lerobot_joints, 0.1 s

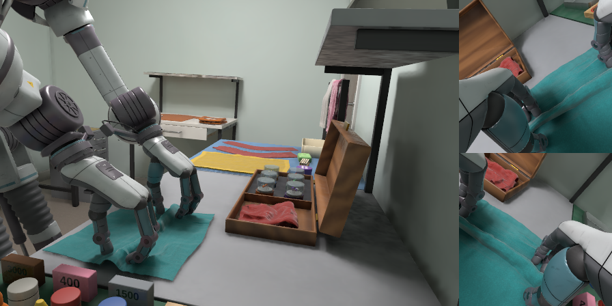R joints 84 74 -122 128 6 -55 101, 452 -340 801, -1 1 -100, 99 -14 -1, 39, tips 21 30 153, 30 94 155, 6 84 154. L joints 39 15 -67 110 0 -85 57, 498 -154 801, -1 -1 -100, -97 23 0, 31, tips 22 -30 154, 30 -82 155, 6 -82 155. Torso joints 541. Camera 648 -844 1096, -3 98 -22, 100 5 6
{"right_j1.pos": 84.3, "right_j2.pos": 74.4, "right_j3.pos": -121.6, "right_j4.pos": 127.5, "right_j5.pos": 5.9, "right_j6.pos": -54.8, "right_j7.pos": 101.0, "right_grip.pos": 33, "right_thumb_x.pos": 21.3, "right_thumb_y.pos": 29.8, "right_thumb_z.pos": 153.4, "right_index_x.pos": 29.9, "right_index_y.pos": 94.2, "right_index_z.pos": 154.7, "right_middle_x.pos": 5.8, "right_middle_y.pos": 83.6, "right_middle_z.pos": 154.1, "left_j1.pos": 39.1, "left_j2.pos": 15.2, "left_j3.pos": -66.7, "left_j4.pos": 110.3, "left_j5.pos": 0.3, "left_j6.pos": -84.5, "left_j7.pos": 56.9, "left_grip.pos": 26, "left_thumb_x.pos": 21.6, "left_thumb_y.pos": -30.2, "left_thumb_z.pos": 153.7, "left_index_x.pos": 30.0, "left_index_y.pos": -81.7, "left_index_z.pos": 154.9, "left_middle_x.pos": 5.5, "left_middle_y.pos": -82.3, "left_middle_z.pos": 154.6, "t1.pos": 541.0}

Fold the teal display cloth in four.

{"right_j1.pos": 84.4, "right_j2.pos": 74.2, "right_j3.pos": -121.7, "right_j4.pos": 127.3, "right_j5.pos": 6.6, "right_j6.pos": -54.6, "right_j7.pos": 100.6, "right_grip.pos": 26, "right_thumb_x.pos": 21.3, "right_thumb_y.pos": 33.8, "right_thumb_z.pos": 153.4, "right_index_x.pos": 29.9, "right_index_y.pos": 89.2, "right_index_z.pos": 154.7, "right_middle_x.pos": 5.8, "right_middle_y.pos": 79.6, "right_middle_z.pos": 154.1, "left_j1.pos": 39.2, "left_j2.pos": 15.2, "left_j3.pos": -66.7, "left_j4.pos": 110.1, "left_j5.pos": 0.3, "left_j6.pos": -84.5, "left_j7.pos": 56.8, "left_grip.pos": 18, "left_thumb_x.pos": 21.6, "left_thumb_y.pos": -36.2, "left_thumb_z.pos": 153.7, "left_index_x.pos": 30.0, "left_index_y.pos": -75.7, "left_index_z.pos": 154.9, "left_middle_x.pos": 5.5, "left_middle_y.pos": -77.3, "left_middle_z.pos": 154.6, "t1.pos": 540.6}
